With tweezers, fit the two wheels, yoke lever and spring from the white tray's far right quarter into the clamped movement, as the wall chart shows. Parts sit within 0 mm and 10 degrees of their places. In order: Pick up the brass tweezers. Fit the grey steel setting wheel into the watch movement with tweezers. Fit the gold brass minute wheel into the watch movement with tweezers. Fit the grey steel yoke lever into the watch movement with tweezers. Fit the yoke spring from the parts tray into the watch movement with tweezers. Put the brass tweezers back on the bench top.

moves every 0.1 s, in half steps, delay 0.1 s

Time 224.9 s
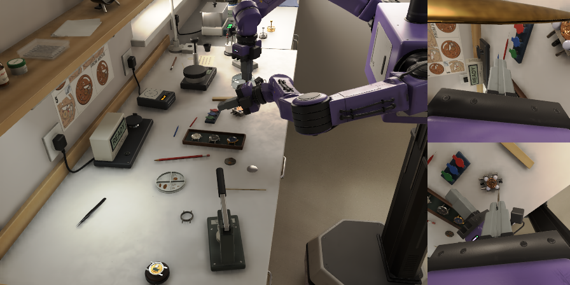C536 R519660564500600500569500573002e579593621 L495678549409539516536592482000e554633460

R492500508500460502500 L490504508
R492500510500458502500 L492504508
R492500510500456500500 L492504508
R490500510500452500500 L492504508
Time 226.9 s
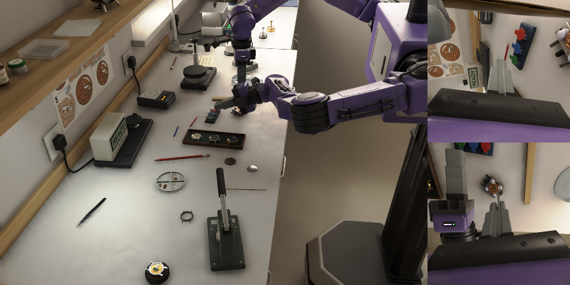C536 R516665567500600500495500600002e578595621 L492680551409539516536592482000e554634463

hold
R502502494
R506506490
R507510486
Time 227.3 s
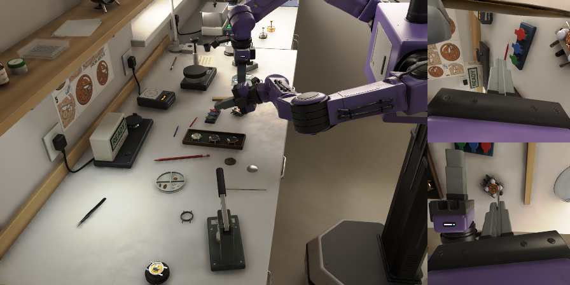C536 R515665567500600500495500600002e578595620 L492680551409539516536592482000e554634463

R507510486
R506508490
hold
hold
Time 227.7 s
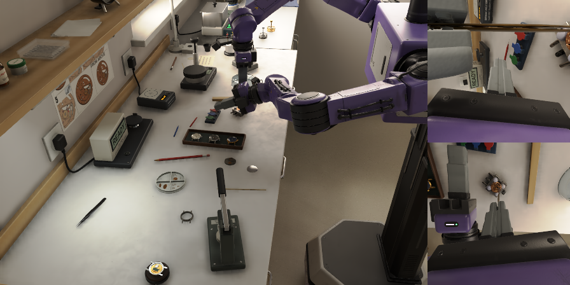C536 R516666565500600500495500600002e578596620 L492680551409539516536592482000e554633463

hold
hold
hold
hold
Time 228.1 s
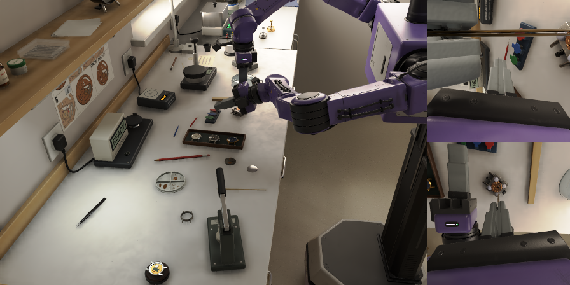C536 R517667565500600500495500600002e578596620 L492680551409539516536592482000e554634463

R500500498
R502500498502500502500
hold
hold
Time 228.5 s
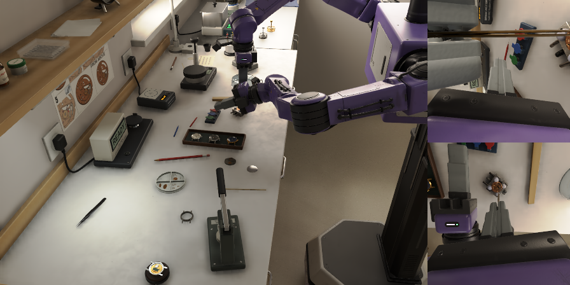C536 R517667564500600500495500600002e578596620 L492680551409539516536592482000e554634463

hold
hold
hold
hold
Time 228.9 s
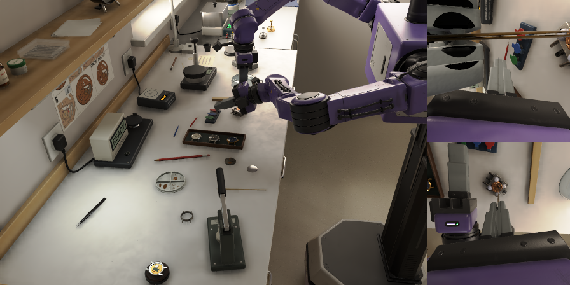C536 R517667564499600501495499600002e578596620 L492680551409539516536592482000e554634463

hold
hold
R500500498500498500500
hold
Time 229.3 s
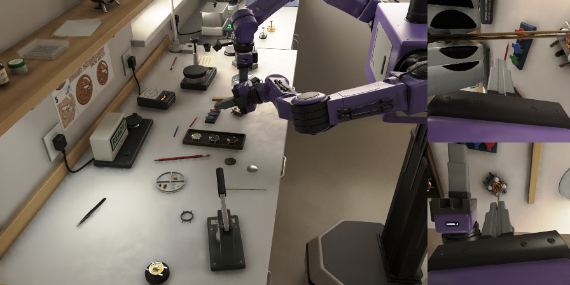C536 R517667564499600501495499600002e578596620 L492680551409539516536592482000e554634463

hold
R500500500
hold
hold
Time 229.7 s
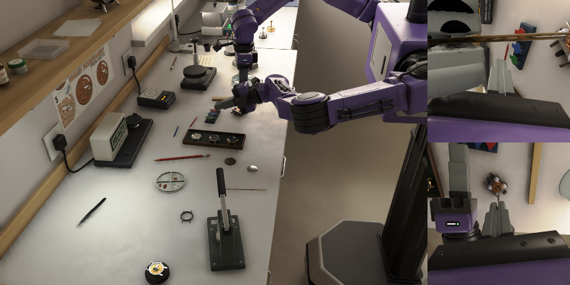C536 R517667564499600501494499600002e578596620 L492680551409539516536592482000e554633463

hold
hold
R500500500502500502500
R502500498
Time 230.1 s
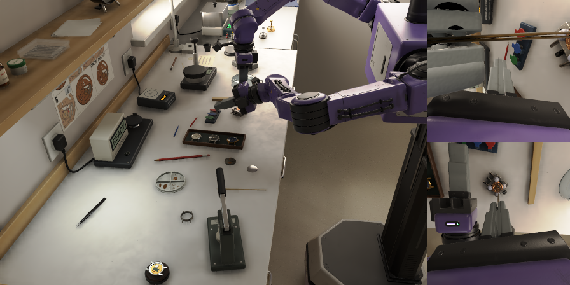C536 R517667564499600501494499600002e578596620 L492680551409539516536592482000e554634463

hold
hold
hold
hold
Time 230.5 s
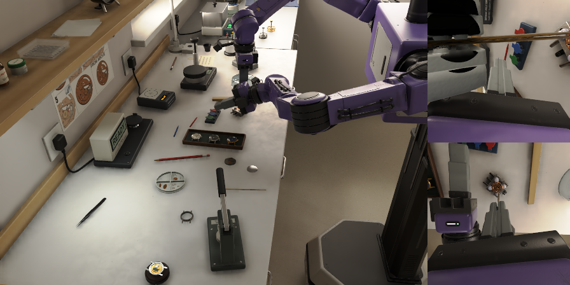C536 R517667564498600502494498600002e578595619 L492680551409539516536592482000e554634463

hold
hold
hold
hold
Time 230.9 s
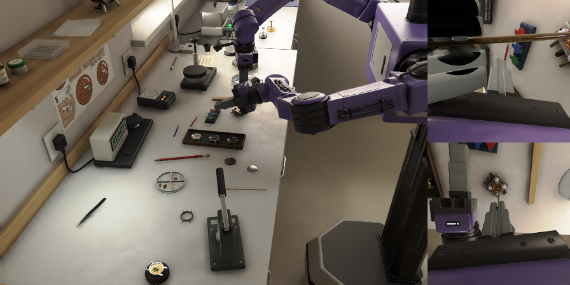C536 R517667564498600502494498600002e578595619 L492680551409539516536592482000e554634463

R500500500502498498500
hold
hold
hold
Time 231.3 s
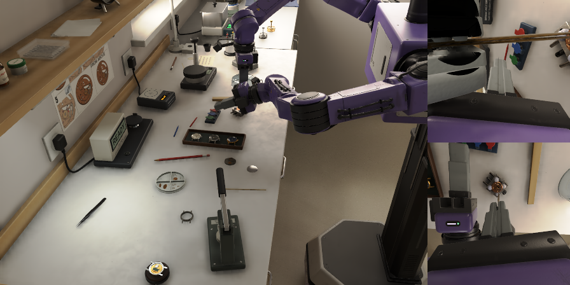C536 R517667564499600503494497600002e577595619 L492680551409539516536592482000e554634463

hold
hold
hold
hold
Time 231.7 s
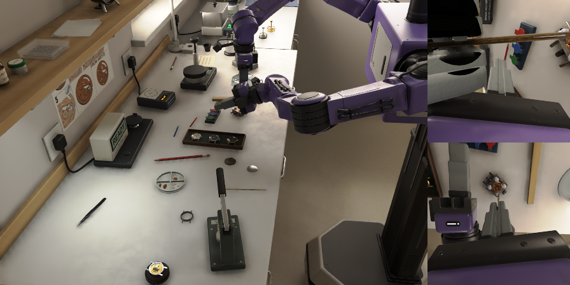C536 R517667564499600503494497600002e577595619 L492680551409539516536592482000e554634463

hold
R498500500500500498500
hold
hold
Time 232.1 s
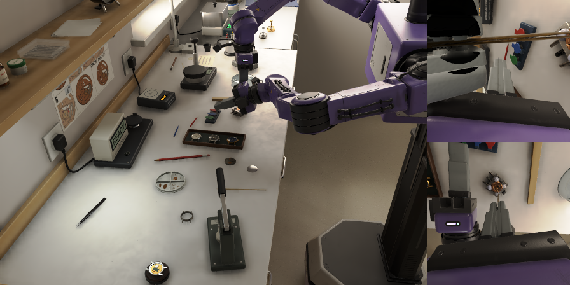C536 R517667564500600503494497600002e577595618 L492680551409539516536592482000e554634463

hold
hold
hold
hold
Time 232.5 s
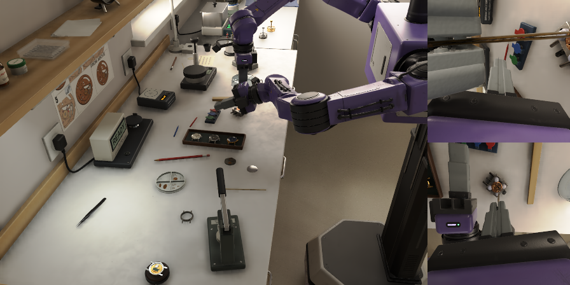C536 R517667564500600503493497600002e577595618 L492680551409539516536592482000e554633463

hold
hold
R502500500500500502500
hold
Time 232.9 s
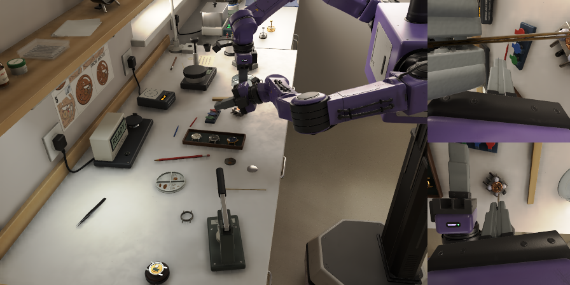C536 R517667564500600503493497600002e577595618 L492680551409539516536592482000e554633463

hold
hold
hold
hold
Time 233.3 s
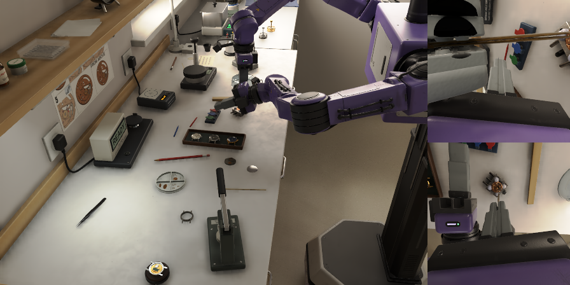C536 R517667564499600503493497600002e577595619 L492680551409539516536592482000e554634463

hold
hold
hold
R500500498502508500500
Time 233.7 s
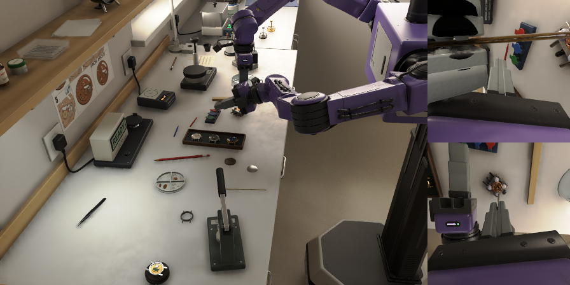C536 R517667564499600503494497600002e577595619 L492680551409539516536592482000e554633463

R500500498502514500500
R500500498502514500500
hold
hold
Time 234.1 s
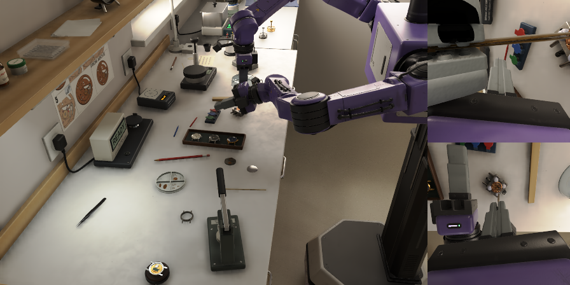C536 R517667564500600504499496600002e577595618 L492680551409539516536592482000e554633463

hold
hold
hold
hold
